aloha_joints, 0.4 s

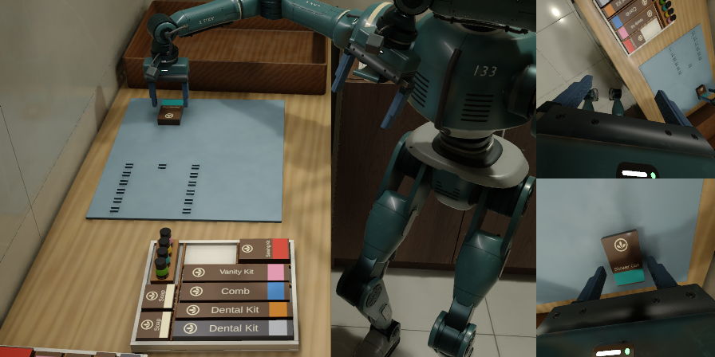R joints 73 99 -79 74 -86 86 -62, 284 -685 50, 0 0 -100, 59 -81 0, 72. L joints 143 10 -107 83 -46 76 -122, 419 -47 349, 24 -21 -95, -18 -97 17, 110. Torso joints 373. Base. Camera 1298 415 956, -62 -48 -62, -61 80 0
[2.502, 0.181, -1.862, 1.454, -0.801, 1.332, -2.133, 1.00, 1.278, 1.728, -1.377, 1.285, -1.505, 1.493, -1.075, 0.65, 0.373, 0.000, 0.000, 0.000]

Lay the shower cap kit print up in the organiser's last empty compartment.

[2.502, 0.181, -1.862, 1.454, -0.801, 1.333, -2.133, 1.00, 1.257, 1.723, -1.407, 1.280, -1.487, 1.445, -1.078, 0.65, 0.373, 0.000, 0.000, 0.000]
